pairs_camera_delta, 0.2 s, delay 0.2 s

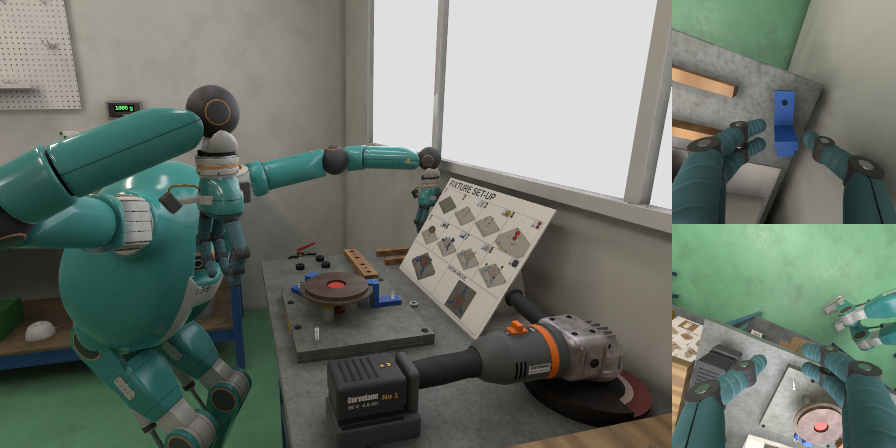R -167 72 642, 1 97 26, -63 -19 75, 37, tips 0 -28 145, 12 27 146, -12 27 146. L 312 24 1354, 11 95 28, 87 -23 44, 39, tips 0 29 146, 12 -27 147, -12 -28 147. Base. Camera 455, -1 -97 -26

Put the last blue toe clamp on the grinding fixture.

R: position x=+0 y=+0 z=+0 rotation rx=-0.1 ry=-0.2 rz=-0.1 grip=-1 thumb thumb_x=+0 thumb_y=+1 thumb_z=+0 index index_x=+0 index_y=+0 index_z=+0 middle middle_x=+0 middle_y=-1 middle_z=+0 | L: position x=+3 y=+15 z=+8 thumb thumb_x=+0 thumb_y=+0 thumb_z=+0 index index_x=+0 index_y=-1 index_z=+0 middle middle_x=+0 middle_y=+0 middle_z=+0 | base forward=+0 left=+0 turn_left=+0.0
